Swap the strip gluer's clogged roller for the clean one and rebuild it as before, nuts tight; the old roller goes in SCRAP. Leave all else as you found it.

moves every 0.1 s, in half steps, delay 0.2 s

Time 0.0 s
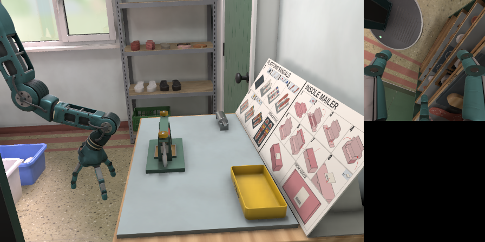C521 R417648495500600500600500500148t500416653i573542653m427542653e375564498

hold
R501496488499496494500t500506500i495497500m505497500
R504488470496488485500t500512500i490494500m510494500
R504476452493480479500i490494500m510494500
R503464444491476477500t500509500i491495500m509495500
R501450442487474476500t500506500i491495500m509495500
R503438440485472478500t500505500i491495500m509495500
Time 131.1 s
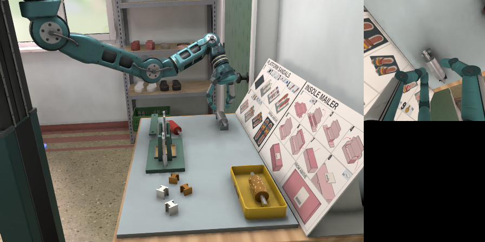C521 R539596547509600499452505587022t500496652i541524652m494503653e467554533

R498524514502500500500
R500516500
hold
hold
hold
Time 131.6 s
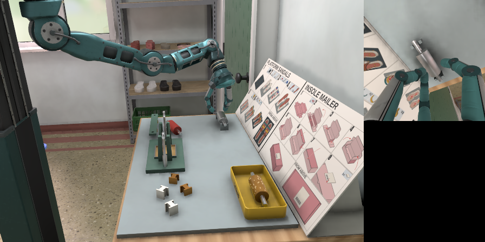C521 R538601554508600500452504588022t500496652i541524652m494503653e467549538

Rt500509494i507504500m517490487
Rt500494500m497502499
hold
hold
hold
hold
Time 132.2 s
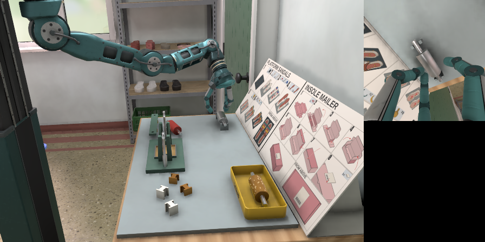C521 R538601554508600500452504588032t500490652i548527652m492505652e467549538

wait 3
R508488503499496494500
R515478506499494490500
R515484506499492488500
R513498506499492488500
R508510503
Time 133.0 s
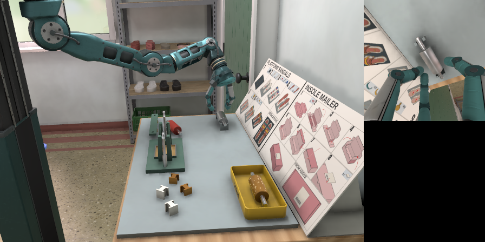C521 R540599555513599500450507586034t500490652i548528652m491505652e467550538

R504514502
hold
hold
R500500500
hold
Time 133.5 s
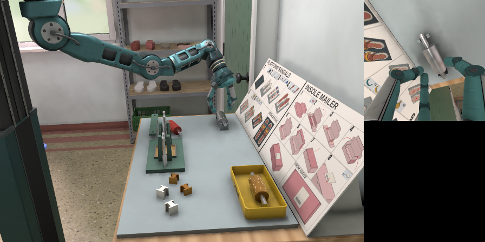C521 R542601556517599500448509585034t500490652i548528652m491505652e466552538

R500504498
R500524500
R500544500
R500550500502500500500
R500542500
R500526500
hold
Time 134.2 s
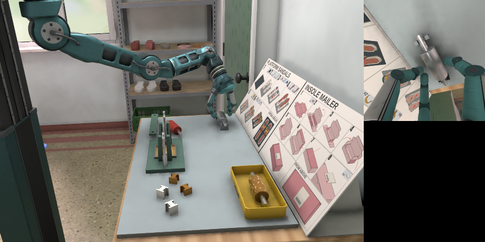C521 R542608556517599500448509585034t500490652i548528652m491505652e465553537

hold
hold
R498500500t500504500i495497500m504498500
R496500500
R496500498t500504500
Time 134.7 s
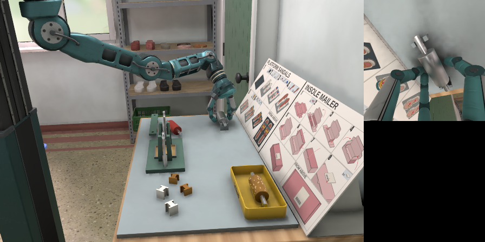C521 R542611556517598501448508585034t500490652i548528652m491505652e465553537

R496500498t500504500i496497500m503498500
Ri496497501
Ri496498500
Ri496498500
Ri499499500m504498498
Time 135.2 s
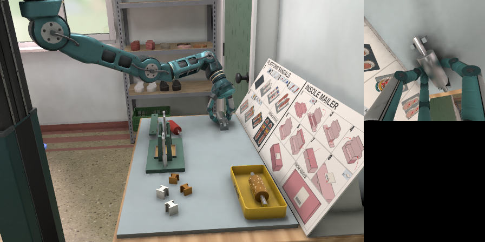C521 R541611555517599501448508585025t500493654i541524653m493504654e465555537

Rt500513493i486492497m516491489
Rt500522486i473484491m527484478
Rt500528480i465480485m534481469
R500496500t500527481m533481470
R498482500i467481486
R498472500
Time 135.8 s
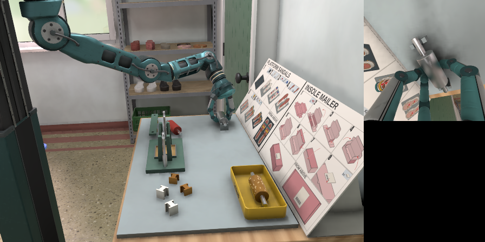C521 R541612555517599501448508585020t500494653i538522652m494503653e465555537

R500476500
R500488500
hold
hold
hold
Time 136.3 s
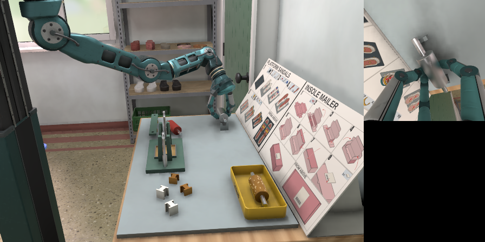C521 R541608555517598501448508585020t500495652i537522652m495503653e465555537

R498490500e500490500
R498478500e500478500
R500464500e500464500
R500452500e502456500
R500440500e502454502
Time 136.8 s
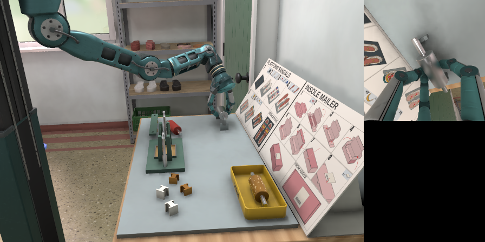C521 R541605555517598501448508585020t500495652i537522652m495503653e464553537

R498446500e500456500
R498452500e500456500
R498456500e500454500
R500454500e500454500
R500454498e500454500
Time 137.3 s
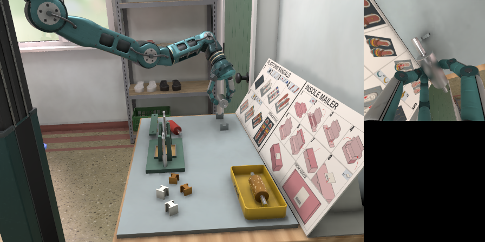C521 R541592556517598501448508585020t500495652i537522652m495503653e465542537

R500454498e500454500
R500456500e500454500
R498456500e500456502
R498456500e500456500
R498464500e500456500
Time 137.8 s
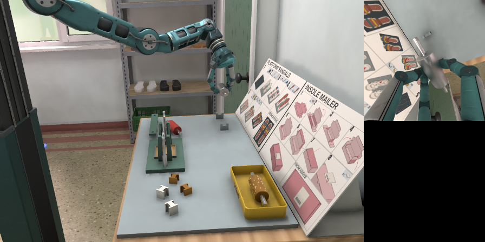C521 R541580555517598501448508585020t500495652i537522652m495503653e465530537

R500478500e500468500
hold
hold
hold
hold
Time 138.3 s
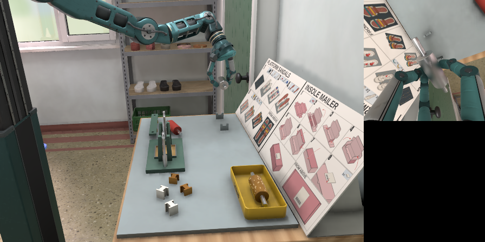C521 R541574555517598501448508585020t500495652i537522652m495503653e465521537

hold
B497500500
B487500500
B472500500
B458500500
B447500500
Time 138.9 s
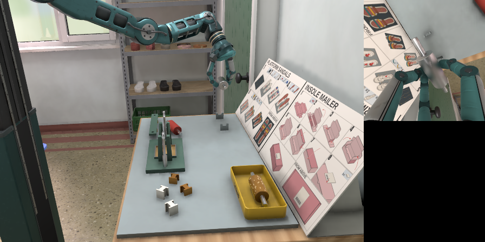C521 R540575555517599501448508585020t500495652i537522652m495503653e463521537

B441500500
B439500500
B443500500
B452500500
B465500500
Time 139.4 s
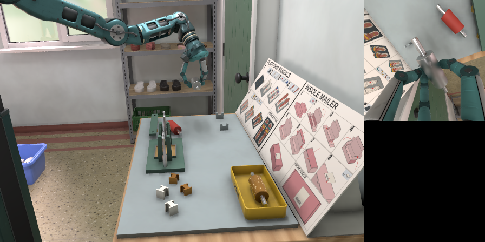C521 R512574556518598501448509585020t500495652i537522652m495503653e436521537

B480500500
hold
R508504499
hold
hold
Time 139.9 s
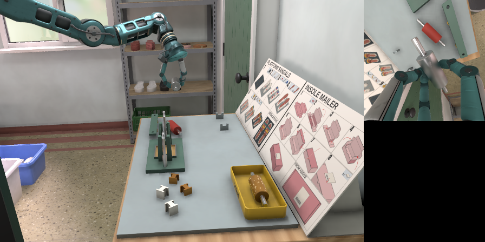C521 R495574556518598501448509585020t500495652i537522652m495503653e420522537

hold
hold
R493476489
R495464473500500502500
R493466439499500506500
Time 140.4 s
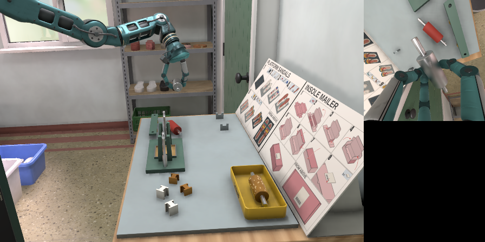C521 R496574556517598501448508585020t500495652i537522652m495503653e420522537

R487480408499500508500
R481492389501500508500
R478502384501500508500
R477512386499500510500
R479518389499500510500
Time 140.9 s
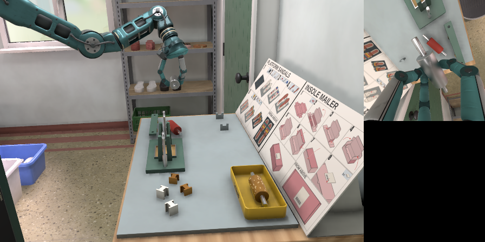C521 R494568539513599501447506585020t500495652i537522652m495503653e419531527

R481526391499500510500
R483530393499500508500
R483536393499500508500
R482542397499500508500
R484548417
